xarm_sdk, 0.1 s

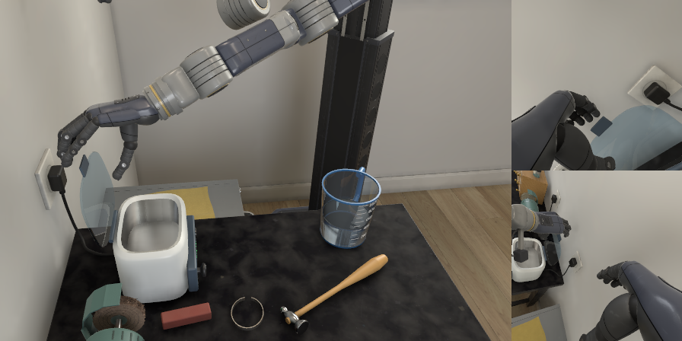R 541 -201 454, 0 0 -100, 100 0 0, 96, tips 15 -12 123, 21 106 124, 4 106 125, -13 107 122, -28 104 102. L 793 -35 253, 53 -7 -85, -64 63 -45, 64, tips 15 -7 124, 21 -86 126, 4 -86 125, -12 -87 122, -27 -89 109. Camera 1125 531 670, -66 -48 -57, -60 80 2
right.set_servo_cartesian([541.3, -201.1, 453.6, -179.9, 0.0, 90.0])
right.set_gripper_position(850)
right.move_thumb(14.9, -12.0, 123.1)
right.move_index(21.1, 105.6, 124.2)
right.move_middle(3.9, 106.3, 125.3)
right.move_ring(-12.6, 106.7, 121.6)
right.move_little(-28.2, 104.3, 102.2)
left.set_servo_cartesian([793.4, -34.5, 252.9, -152.2, 16.7, -126.0])
left.set_gripper_position(564)
left.move_thumb(14.6, -7.4, 124.5)
left.move_index(21.0, -86.0, 125.7)
left.move_middle(4.1, -86.1, 125.4)
left.move_ring(-12.4, -87.1, 121.6)
left.move_little(-27.5, -88.6, 109.4)

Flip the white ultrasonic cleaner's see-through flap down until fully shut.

right.set_servo_cartesian([540.9, -201.1, 453.7, -179.9, 0.0, 90.0])
left.set_servo_cartesian([798.6, -38.5, 228.6, -151.5, 17.0, -125.8])
left.set_gripper_position(567)
left.move_thumb(14.7, -7.1, 124.5)
left.move_index(20.9, -86.1, 125.7)
left.move_middle(4.1, -86.1, 125.3)
left.move_ring(-12.5, -87.3, 121.6)
